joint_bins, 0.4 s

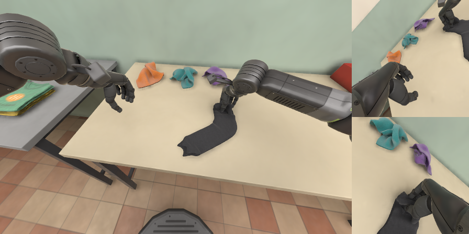R joints 105 46 -86 101 62 -82 69, 601 -216 18, -8 2 -100, 97 -23 -9, 3, tips 14 32 124, 22 50 126, 1 50 127, -13 48 122, -27 49 109. L joints 118 56 -80 120 83 -78 43, 497 171 133, 0 1 -100, -92 39 0, 37, tips 15 -21 124, 21 -72 125, 4 -73 125, -13 -73 121, -28 -75 109. Torso joints 131. Base. Head 0 34. Camera 206 0 398, 66 0 -75, 0 -100 0

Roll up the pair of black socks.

128 129 128 130 128 127 129 0 128 128 128 128 128 128 128 128 128 128 128 128 128 128 128 128 128 128 128 128 128 128 98 128 128 128 128 128 128 128 128 128 128 128 128 128 128 128 128 128 128 128 128 128
